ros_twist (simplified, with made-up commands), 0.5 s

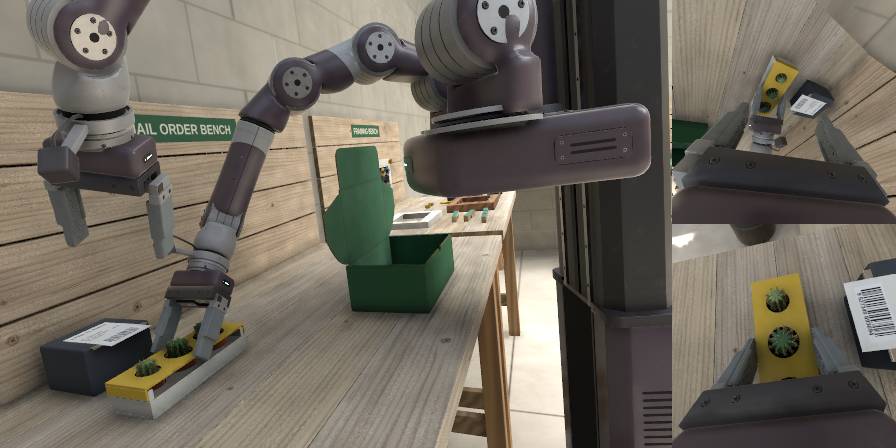R 519 149 49, 16 63 -76, 97 -24 0, 74. L 487 276 245, 27 -35 -90, 96 10 26, 94. Base. Camera 151 720 301, 18 -97 -15, -98 -16 -13

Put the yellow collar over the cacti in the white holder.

right_twist: {linear: {x: 0.002, y: 0.001, z: 0.000}, angular: {x: 0.00, y: 0.00, z: 0.00}}
right_gripper: {position: 0.083}
left_twist: {linear: {x: 0.000, y: 0.000, z: 0.000}, angular: {x: 0.00, y: 0.00, z: 0.00}}
left_gripper: {position: 0.094}
cmd_vel: {linear: {x: 0.000, y: 0.000}, angular: {z: 0.000}}
